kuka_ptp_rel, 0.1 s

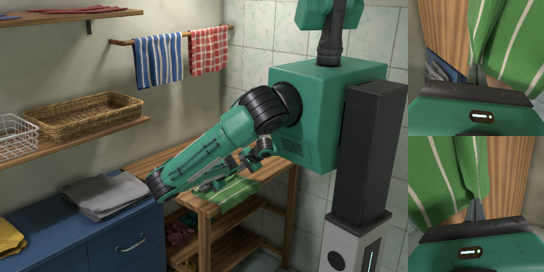R joints 20 30 -56 104 1 -62 -37, 562 -114 39, 65 12 -75, 74 12 66, 2. L joints 40 32 -86 106 1 -80 4, 532 122 39, 65 11 -75, -74 -14 -66, 2. Torso joints 759. Base. Camera -669 1011 894, 74 -55 -38, -60 -80 0

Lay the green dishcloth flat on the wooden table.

R: PTP_REL {A1 -0.17, A2 0.05, A3 -0.02, A4 -0.02, A5 -0.27, A6 0.24, A7 0.14}
R: GRIP(0.9)
L: PTP_REL {A1 -0.03, A2 -0.03, A3 -0.03, A4 -0.05, A5 -0.04, A6 0.01, A7 0.03}
L: GRIP(0.8)
